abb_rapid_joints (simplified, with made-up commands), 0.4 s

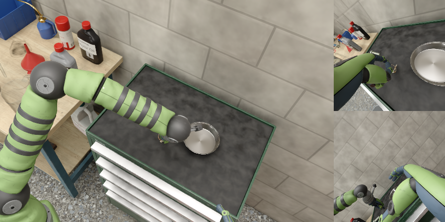R joints -17 20 -15 118 -76 -56 120, 579 -1 256, -15 98 -11, 99 16 6, 118, tips 15 -28 141, 23 110 144, 6 110 144. L joints 20 27 33 99 121 -84 -50, 593 316 79, 0 -17 -98, 10 -98 17, 0, tips 35 -91 108, 30 -118 143, 5 -30 67. Torso joints 466. Camera 400 -144 1031, 20 53 -82, 96 -26 7
T_ROB_R: MoveAbsJ [-17.3,19.5,-14.6,118.5,-76.4,-56.0,119.7], v10, fine, tool0;
T_ROB_R: g_MoveTo 118.1;
T_ROB_R: Set_thumb [15.1,-27.7,140.8];
T_ROB_R: Set_index [23.2,110.2,143.8];
T_ROB_R: Set_middle [6.2,110.4,143.8];
T_ROB_L: MoveAbsJ [19.8,27.3,33.3,99.3,120.8,-84.5,-49.8], v10, fine, tool0;
T_ROB_L: g_MoveTo 0.0;
T_ROB_L: Set_thumb [35.0,-91.4,107.8];
T_ROB_L: Set_index [29.5,-118.5,143.4];
T_ROB_L: Set_middle [5.4,-29.8,67.4];
Set_torso [465.8];

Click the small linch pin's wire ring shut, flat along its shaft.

T_ROB_L: MoveAbsJ [25.6,21.0,36.7,105.5,120.2,-75.5,-68.4], v80, fine, tool0;
T_ROB_L: Set_thumb [35.0,-91.3,107.8];
T_ROB_L: Set_index [29.6,-118.5,143.4];
T_ROB_L: Set_middle [5.4,-30.0,67.7];
